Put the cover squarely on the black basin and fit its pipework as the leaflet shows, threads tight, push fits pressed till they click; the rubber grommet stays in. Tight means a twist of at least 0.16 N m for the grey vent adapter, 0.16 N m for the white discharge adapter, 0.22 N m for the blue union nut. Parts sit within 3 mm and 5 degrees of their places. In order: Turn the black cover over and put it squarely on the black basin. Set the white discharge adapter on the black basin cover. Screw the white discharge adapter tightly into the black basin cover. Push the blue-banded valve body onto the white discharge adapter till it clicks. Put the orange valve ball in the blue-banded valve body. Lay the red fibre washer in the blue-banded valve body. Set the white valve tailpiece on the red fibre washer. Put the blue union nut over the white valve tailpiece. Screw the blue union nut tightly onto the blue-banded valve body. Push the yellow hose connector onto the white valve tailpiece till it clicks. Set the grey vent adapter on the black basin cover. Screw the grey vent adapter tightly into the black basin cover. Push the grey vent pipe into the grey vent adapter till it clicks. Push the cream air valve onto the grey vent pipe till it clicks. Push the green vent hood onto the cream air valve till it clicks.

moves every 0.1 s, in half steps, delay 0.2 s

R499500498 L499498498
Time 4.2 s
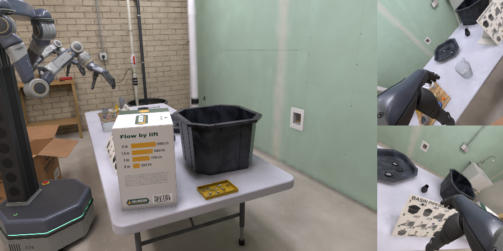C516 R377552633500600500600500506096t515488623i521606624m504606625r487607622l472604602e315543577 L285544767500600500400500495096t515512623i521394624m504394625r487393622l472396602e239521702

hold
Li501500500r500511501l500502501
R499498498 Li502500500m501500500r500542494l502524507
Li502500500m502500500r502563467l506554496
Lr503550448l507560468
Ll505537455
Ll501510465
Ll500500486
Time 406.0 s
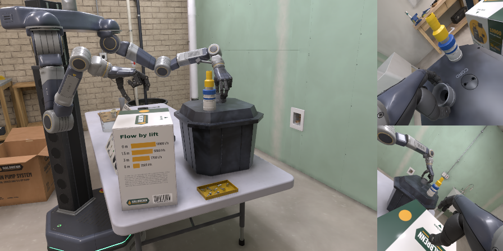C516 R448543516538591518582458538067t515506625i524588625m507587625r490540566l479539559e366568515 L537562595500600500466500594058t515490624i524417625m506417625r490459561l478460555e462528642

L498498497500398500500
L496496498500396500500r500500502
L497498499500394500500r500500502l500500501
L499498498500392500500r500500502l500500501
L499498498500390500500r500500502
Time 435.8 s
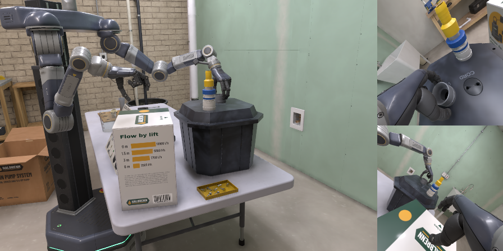C516 R448543516538591518582458538067t515506625i524588625m507587625r490540566l479539559e366568515 L536563596500600500451500587068t515494624i524411626m507411626r490460563l478460557e457534645

L482472568500480500500t500502500i500498500m500499500l501500501
L477500590500474500500l501500501
L477518598500472500500r500500501
L475526599500472500500l500501501
L476526596501474502500
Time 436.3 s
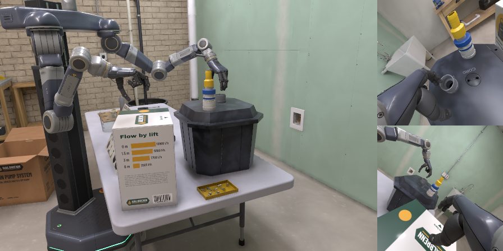C516 R448543516538591518582458538067t515506625i524588625m507587625r490540566l479539559e366568515 L533554609500600500440500580070t515496624i524410626m507411626r490460566l479460559e453535653

L476526596501474502500e452526533
L477526598500472500500e451524531
L475526599500472500500
L475526599500472500500
L476526596500470500500
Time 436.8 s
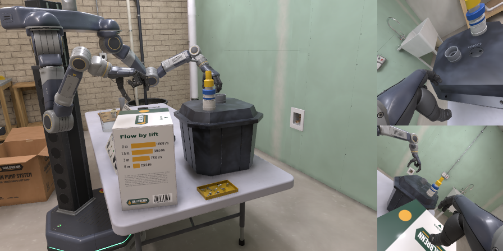C516 R448543516538591518582458538067t515506625i524588625m507587625r490540566l479539559e366568515 L527562636500600499421501561071t515496624i524410626m507410626r490460566l478461560e439544663

L476526596503470501500
L477526598503470501500
L477526598500470500500
L474526597500470500500
L475524599502468499500e473504513
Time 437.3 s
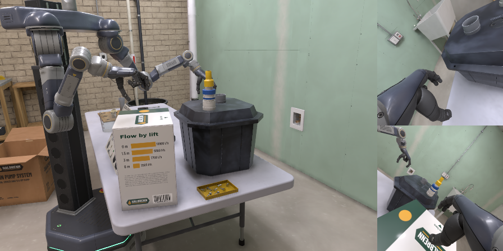C516 R448543517538591518582458538067t515506625i524588625m507587625r490540566l479539559e366568515 L521570664500600500407500536071t515496624i524410626m507410626r490460566l478461560e428550666

L477524598502468499500
L476526596501468502500
L476526596501468502500
L476526596502468499500
L476528596502468499500
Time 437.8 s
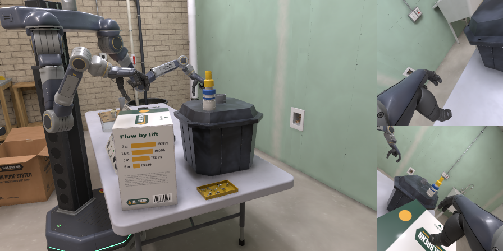C516 R448543517538591517582458538067t515506625i524588625m507587625r490540566l479539559e366568515 L514578691500600499400500506071t515496624i524410626m507410626r490460566l478461560e421551669

L476534593500468500500
L479550582500468500500
L482568566502470499500
L490580540502474499500
L495580518503480501500e499508491
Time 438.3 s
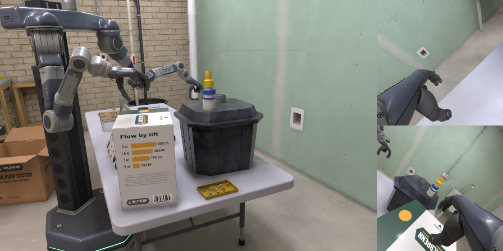C516 R448543517538591517582458538067t515506625i524588625m507587625r490540566l479539559e366568515 L508588717500600499403500475071t515496624i524410626m507410626r490460566l478461560e420550671

L498560504503488501500
L498536501502494499500
L499516498
hold
hold
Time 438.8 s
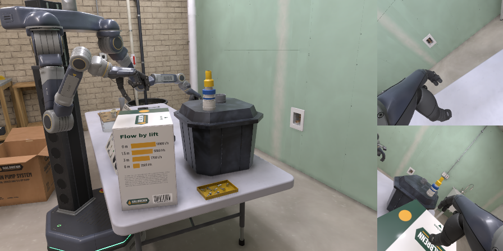C516 R448543517538591517582458538067t515506625i524588625m507587625r490540566l479539559e366568515 L507606724500600500408500460071t515496624i524410626m507410626r490460566l478461560e420551670

hold
hold
hold
L499498498
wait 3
B499502501
B497507506
B494514513
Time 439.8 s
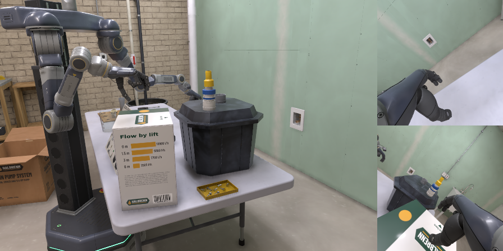C516 R448543517538591517582458538067t515506625i524588625m507587625r490540566l479539559e366568515 L507607723500600500408500460071t515496624i524410626m507410626r490460566l478461560e420552669

B490522519
B486530525
B483536531
B480541537
B477546541
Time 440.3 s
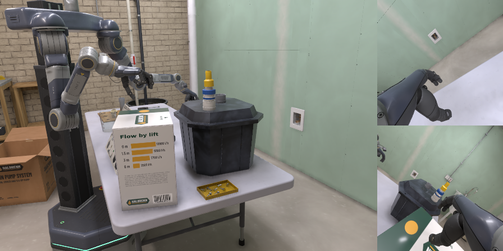C516 R450543531537591520580458542067t515506625i524588625m507587625r490540566l479539559e369568526 L498606741500600500411500455071t515496624i524410626m507410626r490460566l478461560e414552683

B475551545
B473555549
B472558552
B470560553
B469561554
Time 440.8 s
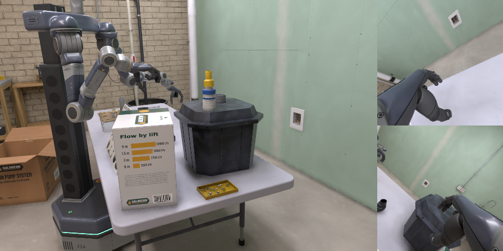C516 R453543576534591526572458555067t515506625i524588625m507587625r490540566l479539559e373568557 L465607791500600500420500441071t515496624i524410626m507410626r490460566l478461560e392552720

L498496497 B469561555
B470561555
B470560554
B471558551
B473554548
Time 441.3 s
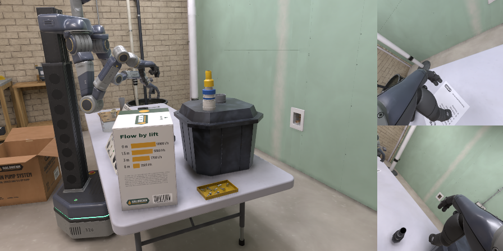C516 R445543634528591532559458569067t515506625i524588625m507587625r490540566l479539559e372568598 L413607846500600500434500425071t515496624i524410626m507410626r490460566l478461560e356552760

B475550545
B478546541
B481541536
B484535531
B487528525
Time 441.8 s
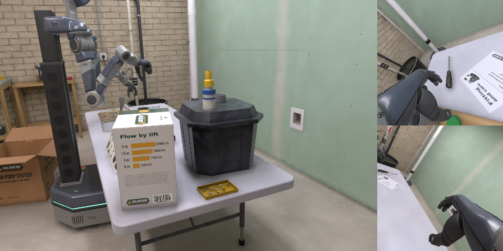C516 R429543681521591536546458578067t515506625i524588625m507587625r490540566l479539559e363568632 L358607884500600500449500414071t515496624i524410626m507410626r490460566l478461560e318552789

B490521519
B493514513
B497507506
hold
hold
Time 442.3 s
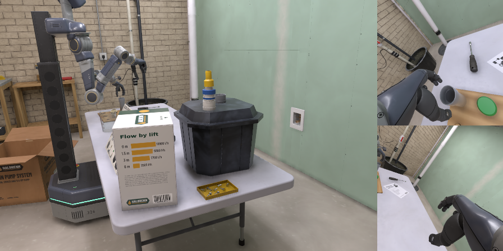C516 R418543702518591538538458582067t515506625i524588625m507587625r490540566l479539559e357568648 L330607898500600500456500410071t515496624i524410626m507410626r490460566l478461560e298552800

hold
hold
hold
hold
hold
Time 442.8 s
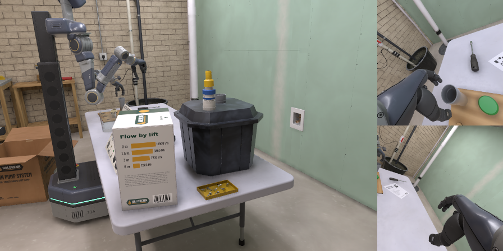C516 R419543703518591538538458582067t515506625i524588625m507587625r490540566l479539559e357568649 L329607898500600500457500410071t515496624i524410626m507410626r490460566l478461560e298552801

hold
L508508497
L515520498
L513532499
L508538497t500496500i500503500m500504500
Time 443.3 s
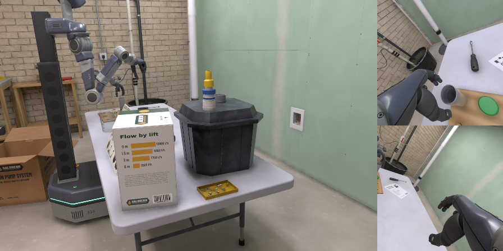C516 R418543703518591538538458582067t515506625i524588625m507587625r490540566l479539559e357568649 L330608899500600500457500410071t515496624i524410626m507410626r490460566l478461560e298552801

L502532496t500488500i500511500m500512500
L501522497t500488500i500511500m500512500
L499510498t500489500i500511500m500513500
Lt500502500i500512500m500499500
Lt501486498i499506499m499507498r500500499l501500499
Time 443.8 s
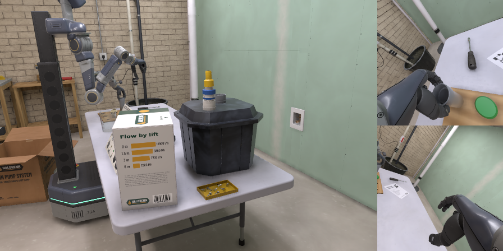C516 R418543703518591538538458582067t515506625i524588625m507587625r490540566l479539559e357568649 L332617899500600500457500410052t515487625i524420626m507420626r490460566l478461560e301551802

L499500498t502468493i498511497m499514495r500500497l501500497
Lt504455486i498517496m499520493
Lt504458487r500500497l501500497
Lt504457486i498522495m500523492r500500497l501499497
Lr500500497
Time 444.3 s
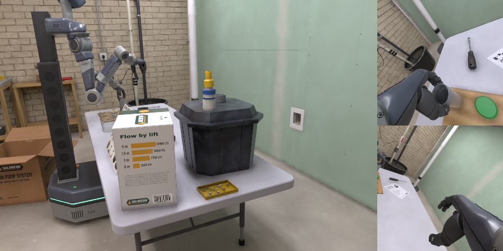C516 R418543703518591538538458582067t515506625i524588625m507587625r490540566l479539559e357568649 L332617899500600500457500410048t515485624i524422625m506422625r490460564l479461557e301551802

Lr500500497l500500498
Lr500499497l500500498
L499494498
L499474498
L499444498500504500500r500499498l500499498
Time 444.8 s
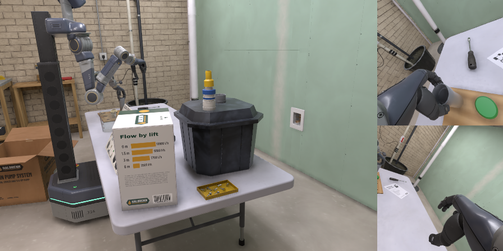C516 R418543703518591538538458582067t515506625i524588625m507587625r490540566l479539559e357568649 L332617899500600500457500410048t515485624i524422625m507422625r490460559l479460553e301551802

L502416496500508500500
L509398492500510500500
L516394485500512500500r499499499l500499499
L527396476500514500500e489494505
L540404465500514500500e493494507
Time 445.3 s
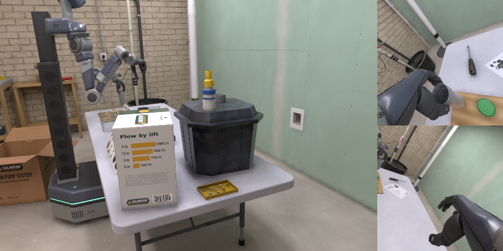C516 R418543703518591538538458582067t515506625i524588625m507587625r490540566l479539559e357568649 L333597898500600500451500413048t515485624i524423625m507422625r490459557l478459551e299551801

L551412458499516498500
L563424450499520498500
L571434443500520500500
L575446438500520500500
L576454437500520500500
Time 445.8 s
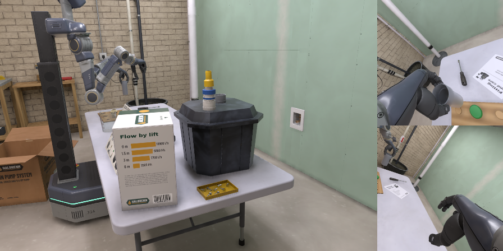C516 R418543703518591538538458582067t515506625i524588625m507587625r490540566l479539559e357568649 L347574887500600500438500422048t515485624i524423625m507422625r490458556l478459551e298550802

L578456436499520498500
L578454436499520498500e520490513
L578454436500518500500
L578456436500518500500
L578456436500520500500
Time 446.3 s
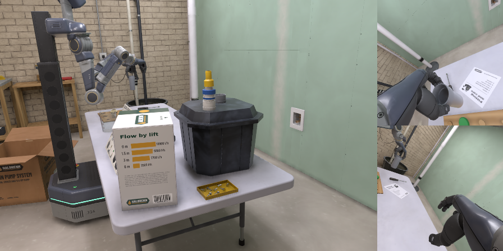C516 R418543703518591538538458582067t515506625i524588625m507587625r490540566l479539559e357568649 L369561870500600501424500435048t515485624i524423625m507422625r490458556l478459551e303550804

L578456436499520498500
L578456436499518498500
L578456436500518500500
L577456435500518500500e546468520
L577456435500516500500e547466518
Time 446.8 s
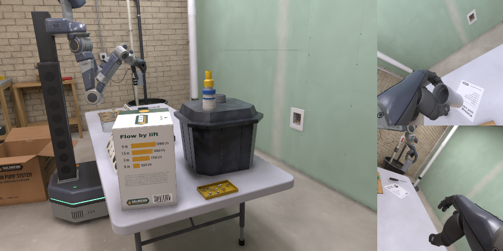C516 R418543703518591538538458582067t515506625i524588625m507587625r490540566l479539559e357568649 L391550852500600500414500449048t515485624i524423625m507422625r490458556l478459551e314546808

L576456437500516500500e554464513
L576456437499518498500e559464510
L578456436499518498500e561462506
L578456436500516500500
L575456436500516500500
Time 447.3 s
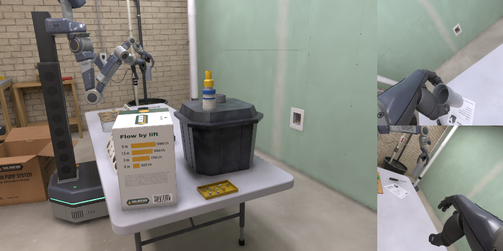C516 R418543703518591538538458582067t515506625i524588625m507587625r490540566l479539559e357568649 L413538835500600500406500465048t515485624i524423625m507422625r490458556l478459551e328536812

L572458438499516498500
L560464450501514497500
L545472462502510499500
L522484479
L505494492
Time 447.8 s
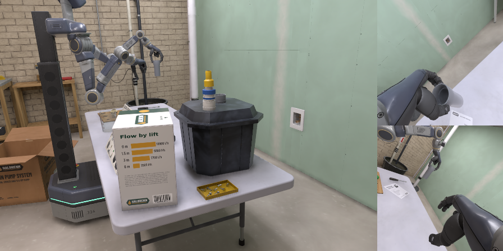C516 R419543703518591538538458582067t515506625i524588625m507587625r490540566l479539559e357568649 L433528820500600500402500478048t515485624i524423625m507422625r490458556l478459551e345525811

L497498499499500498500
hold
hold
B502496497
B505489490
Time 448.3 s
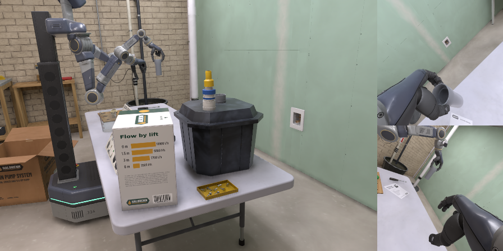C516 R418543703518591538538458582067t515506625i524588625m507587625r490540566l479539559e357568649 L435527818500600500402500479048t515485624i524423625m507422625r490458556l478459551e348523810

B508481483
B511474477
B514467471
B516460465
B518454460
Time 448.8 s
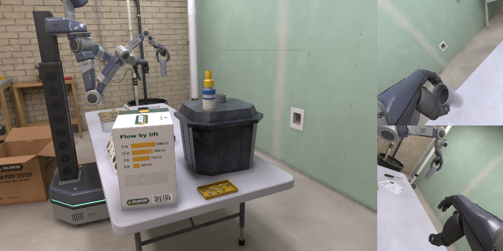C516 R426543689520591537543458580067t515506625i524588625m507587625r490540566l479539559e361568640 L449527803500600500401500485048t515485624i524423625m507422625r490458556l478459551e359523802

B520449456
B521445452
B522441448
B524439446
B524437445
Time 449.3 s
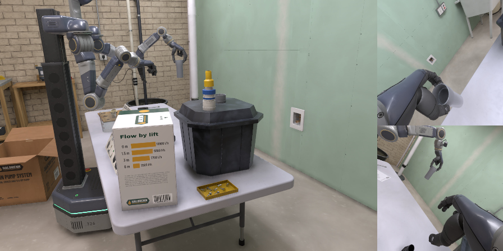C516 R442543647526591533556458571067t515506625i524588625m507587625r490540566l479539559e369568611 L484527755500600500400500502048t515485624i524423625m507422625r490458556l478459551e393523771

B524436444
B524436444
L496496498 B524437445
B524439446
B523442449
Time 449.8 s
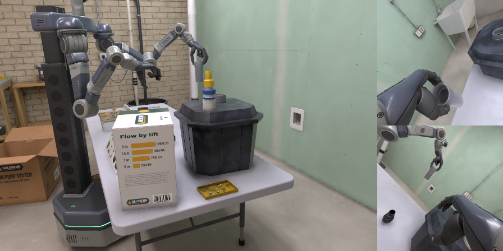C516 R452543590532591527570458558067t515506625i524588625m507587625r490540566l479539559e373568571 L516527687500600500403500523048t515485624i524423625m507422625r490458556l478459551e430523722

B521446453
B519451457
B517456461
B515462466
B513469473
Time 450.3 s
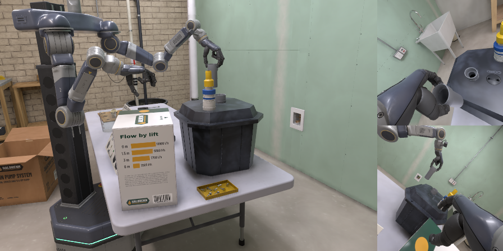C516 R450543539537591521579458544067t515506625i524588625m507587625r490540566l479539559e369568535 L531527623500600500409500541048t515485624i524423625m507422625r490458556l478459551e454523672

B510476479
Lm499523493r500499499 B507484485
B504491492
hold
R499498506
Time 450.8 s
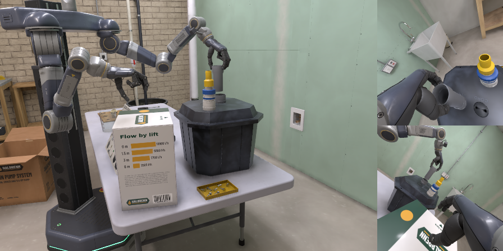C516 R446543516539591518583458537067t515506625i524588625m507587625r490540566l479539559e365568517 L534527593500600500413500549048t515485624i524423625m507422625r490457556l478459551e463523645

hold
hold
hold
hold
hold
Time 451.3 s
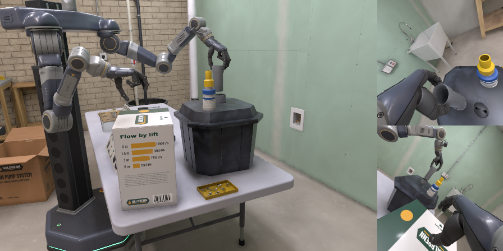C516 R446543517539591517583458537067t515506625i524588625m507587625r490540566l479539559e364568516 L534527593500600500413500549048t515485624i524423625m507422625r490457556l478459550e463523644

hold
L503504505
L508512509
L508516509
L507518507
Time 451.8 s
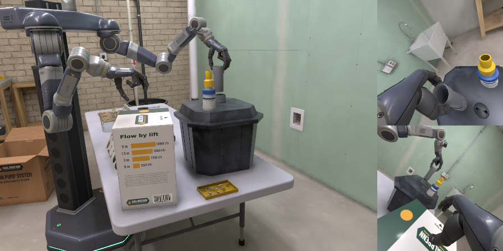C516 R446543517539591517583458537067t515506625i524588625m507587625r490540566l479539559e364568516 L535528594500600500413500549048t515485624i524423625m507422625r490457556l478459550e463523644

L503520505
L498522501
L497522499
L497518499
L497508499
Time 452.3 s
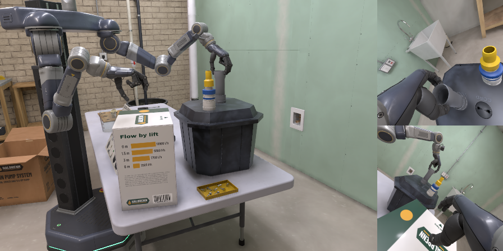C516 R446543517539591517583458537067t515506625i524588625m507587625r490540566l479539559e364568516 L536534595500600500413500549048t515485624i524423625m507422625r490457556l478459550e462526645

hold
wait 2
L498498501
L498504501
L497514499
L497520499
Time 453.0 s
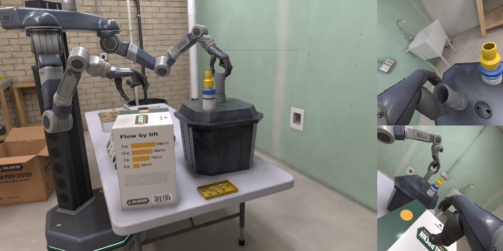C516 R446543517539591517583458537067t515506625i524588625m507587625r490540566l479539559e364568516 L537536595500600500413500549048t515485624i524423625m507422625r490457556l478459550e461528645

L498520501
L497530502
L498540501
L499544503
L498542501
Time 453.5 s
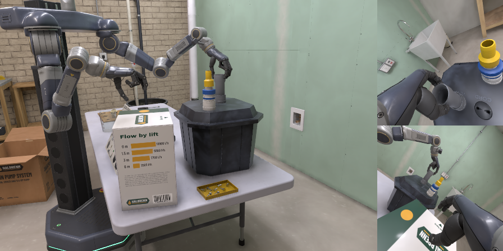C516 R446542517539591517583457537067t515506625i524588625m507587625r490540566l479539559e364568516 L536538595502600499413502549047t515485624i524423625m507422625r490457556l478459550e460530645

hold
hold
L498530504
L498520504t503467491i498516497m499517495
L497510502t501488499i499506500m500506499
L497502502t500501500i500499500m500499500
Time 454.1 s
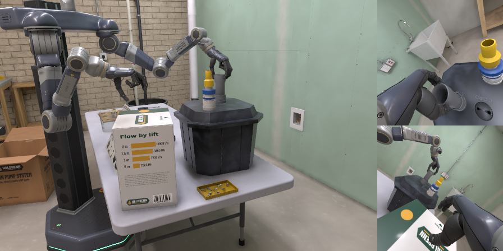C516 R446543517539591517583458537067t515506625i524588625m507587625r490540566l479539559e364568516 L537539595502600499413502549047t515485624i524423625m506422625r490457556l478459550e460530645

L497502502t500502500i500498500m500498500
Lt500502500i500497500m500497500
Lt500503500i500496500m500496500
L497498502t500510500i500488500m500489500r500502504l501502502
Lt500507500i500490500m500492500r500501504l501502505
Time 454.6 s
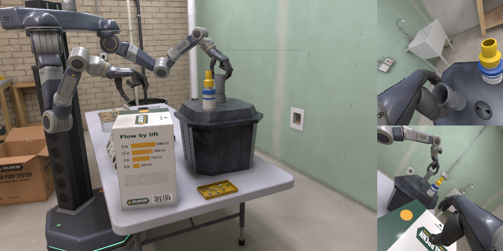C516 R446543517539591517583458537067t515506625i524588625m507587625r490540566l479539559e365568516 L537539595500600500413500549054t515489624i524420625m506419625r490457556l478459550e460530644

Lt500504500i500496500m500496500r500502507l500501504
Ll500501506
L497476499t500499500r500500504
L497448502r500500502
L486448526500496500500r500500502l501500502e508476516
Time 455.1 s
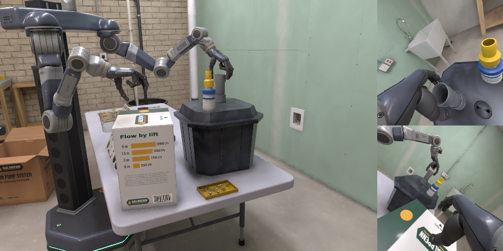C516 R446543517539591517583458537067t515506625i524588625m507587625r490540566l479539559e364568516 L536539595500600500413500549070t515496624i524411625m506411625r490460563l478461557e460530645

L470468557500490500500t500501500i500498500m500498500e490498537
L460494582500488500500t500502500r500500501
L456514592500486500500
L456526594500484500500
L456528594500484500500
